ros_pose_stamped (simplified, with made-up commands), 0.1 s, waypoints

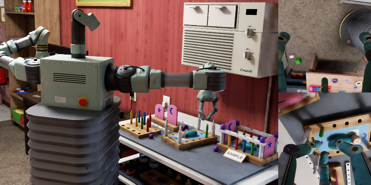R 370 -538 148, 0 0 -100, -9 100 0, 18, tips 0 -17 146, 14 9 146, -15 8 146. L 369 372 288, 0 0 -100, 0 -100 0, 142, tips 0 82 147, 71 -41 147, -71 -41 147. Base. Camera -1393 -652 669, 94 25 -23, 26 -97 2
right_pose: {position: {x: 0.3695, y: -0.5383, z: 0.1475}, orientation: {x: -0.044, y: 0.999, z: -0.002, w: 0.002}}
right_gripper: {position: 0.0179}
right_thumb: {thumb_x: 0.0000, thumb_y: -0.0172, thumb_z: 0.1458}
right_index: {index_x: 0.0144, index_y: 0.0087, index_z: 0.1457}
right_middle: {middle_x: -0.0147, middle_y: 0.0080, middle_z: 0.1456}
left_pose: {position: {x: 0.3690, y: 0.3724, z: 0.2881}, orientation: {x: 1.000, y: 0.000, z: 0.000, w: 0.000}}
left_gripper: {position: 0.1421}
left_thumb: {thumb_x: 0.0000, thumb_y: 0.0820, thumb_z: 0.1466}
left_index: {index_x: 0.0711, index_y: -0.0411, index_z: 0.1465}
left_middle: {middle_x: -0.0711, middle_y: -0.0410, middle_z: 0.1465}
base: {forward: 0.0000, left: 0.0000, turn_left: 0.000}

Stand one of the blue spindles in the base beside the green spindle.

right_pose: {position: {x: 0.3944, y: -0.4566, z: 0.1673}, orientation: {x: -0.150, y: 0.989, z: 0.002, w: 0.000}}
right_gripper: {position: 0.0203}
right_thumb: {thumb_x: 0.0000, thumb_y: -0.0182, thumb_z: 0.1468}
right_index: {index_x: 0.0156, index_y: 0.0093, index_z: 0.1459}
right_middle: {middle_x: -0.0162, middle_y: 0.0087, middle_z: 0.1467}
left_pose: {position: {x: 0.3692, y: 0.3718, z: 0.2882}, orientation: {x: 1.000, y: 0.000, z: -0.001, w: 0.001}}
base: {forward: -0.0001, left: 0.0000, turn_left: 0.000}
